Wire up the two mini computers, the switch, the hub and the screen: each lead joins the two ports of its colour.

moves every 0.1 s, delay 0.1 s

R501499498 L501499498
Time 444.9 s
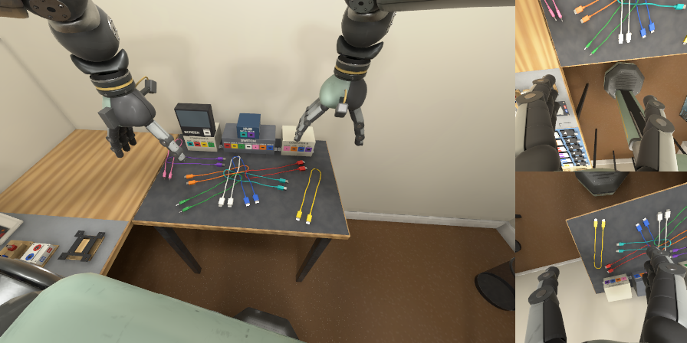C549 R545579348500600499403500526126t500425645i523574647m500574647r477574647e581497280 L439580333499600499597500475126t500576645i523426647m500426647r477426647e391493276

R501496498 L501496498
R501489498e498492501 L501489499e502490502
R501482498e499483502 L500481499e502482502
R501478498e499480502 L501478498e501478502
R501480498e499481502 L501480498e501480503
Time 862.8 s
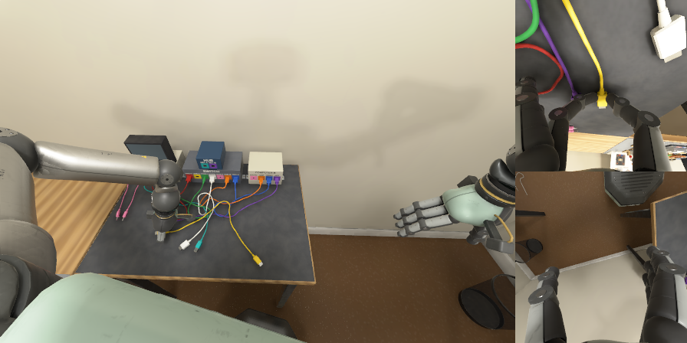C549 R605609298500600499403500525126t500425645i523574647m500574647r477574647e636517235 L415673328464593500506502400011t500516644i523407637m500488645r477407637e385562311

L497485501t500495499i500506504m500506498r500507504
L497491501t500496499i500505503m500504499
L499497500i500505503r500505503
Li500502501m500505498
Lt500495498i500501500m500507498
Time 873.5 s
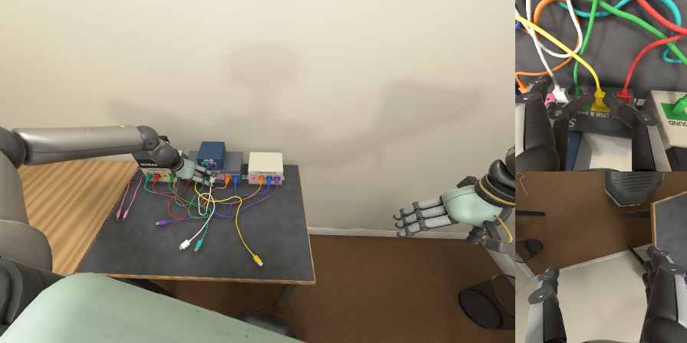C549 R605610299500600499403500525126t500425645i523574647m500574647r477574647e636517236 L435665383517594529402513516008t500511642i523422645m500485646r477423645e384558311

L501500504
L501500499
L500500498
hold
L501500499
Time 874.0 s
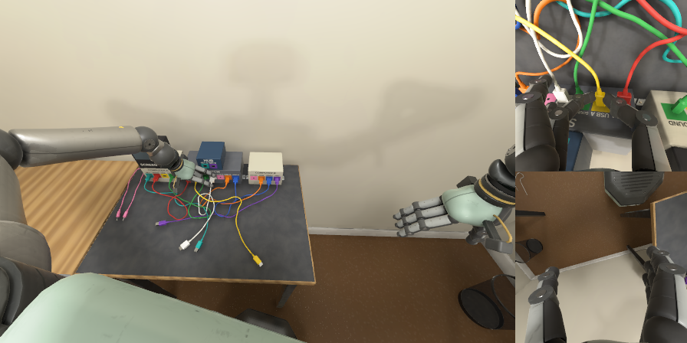C549 R605610298500600499403500525126t500425645i523574647m500574647r477574647e636517235 L435665382518594530402513516008t500511642i523422645m500485647r477423645e382558308

hold
Lt500472484m500547466r500499500
Lt500480490i500494497m500537477r500493497
L501501500t500496499i500484491m500515493r500486492
Lt500508502i500482489m500497499r500480488
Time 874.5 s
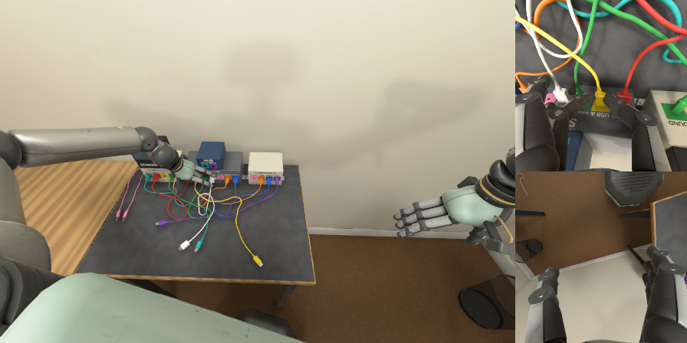C549 R604610298500600499403500525126t500425645i523574647m500574647r477574647e636517235 L435665382518594530402513516009t500512643i523420644m500485647r477419644e382558308

L500501500t500510503i500483489m500494500
Lt500511503i500488491m500494500r500489491
Lt500512502m500495500r500494495
Lt500513502m500496500
Lt500513503i500497497m500495501
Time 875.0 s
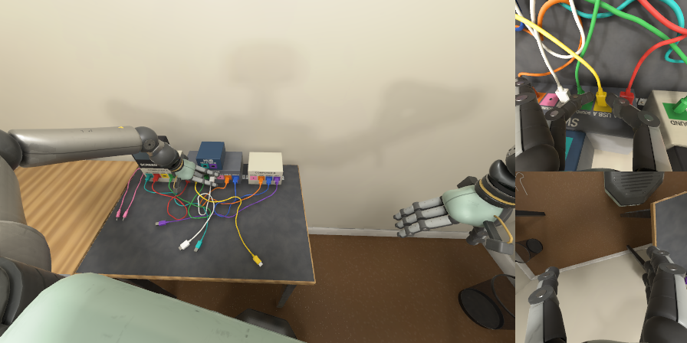C549 R604610298500600499403500525126t500425645i523574647m500574647r477574647e636517235 L435664382518594530402513517017t500516643i523400631m500482646r477400632e382558309

L497499501t500514503
L497495500500501500500t500514504
L499485494500504500500t500514503m500495501e495491496
L502476485500508500500t500512503m500496501
L516475472499519501500t500505501m500501500
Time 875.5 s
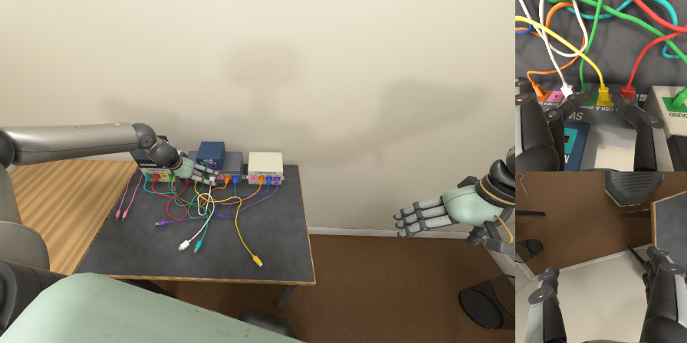C549 R604610298500600499403500525126t500425645i523574647m500574647r477574647e636517234 L436660380519594529403513521032t500527646i523400631m500477647r477397629e381556307

L531480459499530502500t500495499m500503500
L538490454499537503500t500492499
L541497454499542503500t500493499e509493510
L542500455499545503500
L541501456500546503500
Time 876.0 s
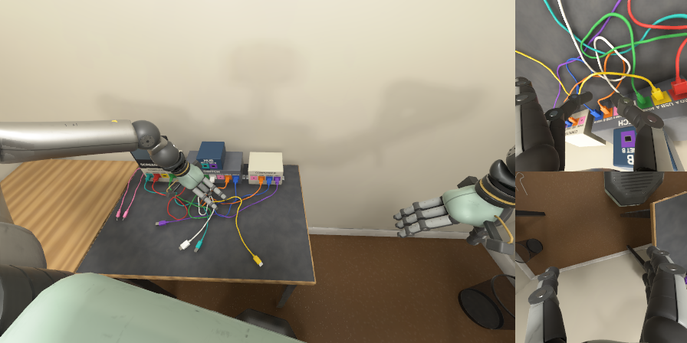C549 R604610298500600499403500525126t500425645i523574647m500574647r477574647e636517235 L454653358529595512435510575027t500524646i523400631m500480647r477397629e380552306

L540503455501547503500
L540502455501547503500e532492528
L540502455502547503500e538491530
L540503456502546503500e544493531
L541508454502546502500e551498531
